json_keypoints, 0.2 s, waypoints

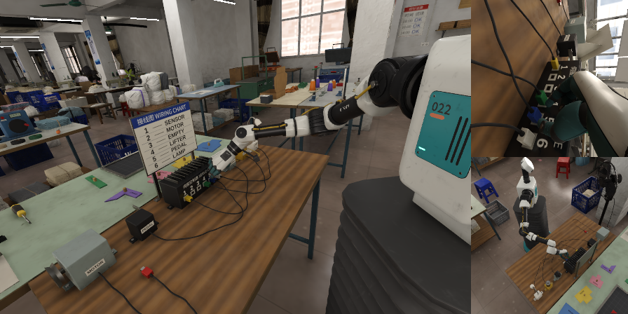R 478 -580 73, 51 -36 -78, 60 80 2, 12, tips 16 27 124, 15 65 126, 6 44 70, -10 41 63, -21 40 56. Base. Camera 388 272 563, -1 -90 -43, -99 6 -9
{"arm": {"points": [416.9, -536.6, 166.9, 468.3, -592.5, 72.6, 487.6, -566.7, 73.3], "thumb": [15.7, 27.4, 123.8], "index": [15.4, 65.3, 125.8], "middle": [6.1, 43.9, 69.5], "ring": [-9.9, 40.8, 62.9], "little": [-21.4, 39.5, 56.5]}, "base": [0.0, 0.0, 0.000]}

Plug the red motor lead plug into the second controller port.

{"arm": {"points": [419.5, -532.0, 166.9, 467.0, -592.9, 72.4, 493.9, -556.9, 73.4], "thumb": [14.7, 15.4, 124.8], "index": [14.4, 77.3, 125.8], "middle": [6.6, 43.8, 71.4], "ring": [-9.9, 40.8, 64.9], "little": [-21.4, 39.5, 58.5]}, "base": [0.2, -0.2, 0.000]}
